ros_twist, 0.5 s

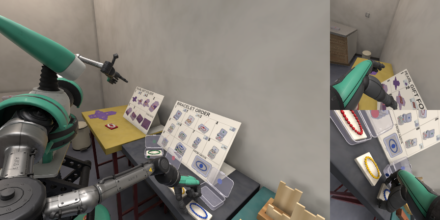R 541 -395 14, 17 -39 -90, 92 39 1, 29, tips 14 16 124, 15 76 125, 7 43 68, -10 40 60, -21 40 54. L 392 413 354, 71 41 -58, 50 -86 0, 96, tips 15 12 123, 21 -106 124, 4 -106 125, -13 -107 122, -28 -104 102. Base. Camera 294 -753 521, 34 88 -32, 94 -35 3

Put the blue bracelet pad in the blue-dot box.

right_twist: {linear: {x: 0.032, y: 0.027, z: 0.088}, angular: {x: 0.19, y: 0.01, z: -0.10}}
right_gripper: {position: 0.014}
right_thumb: {thumb_x: 0.000, thumb_y: 0.003, thumb_z: 0.000}
right_index: {index_x: 0.000, index_y: 0.000, index_z: 0.000}
right_middle: {middle_x: 0.000, middle_y: 0.002, middle_z: -0.007}
right_ring: {ring_x: 0.000, ring_y: 0.002, ring_z: -0.004}
right_little: {little_x: -0.002, little_y: 0.001, little_z: -0.005}
left_twist: {linear: {x: 0.000, y: 0.000, z: 0.000}, angular: {x: 0.00, y: 0.00, z: 0.00}}
left_gripper: {position: 0.096}
left_thumb: {thumb_x: 0.000, thumb_y: 0.000, thumb_z: 0.000}
left_index: {index_x: 0.000, index_y: 0.000, index_z: 0.000}
left_middle: {middle_x: 0.000, middle_y: 0.000, middle_z: 0.000}
left_ring: {ring_x: 0.000, ring_y: 0.000, ring_z: 0.000}
left_little: {little_x: 0.000, little_y: 0.000, little_z: 0.000}
cmd_vel: {linear: {x: 0.000, y: 0.000}, angular: {z: 0.000}}
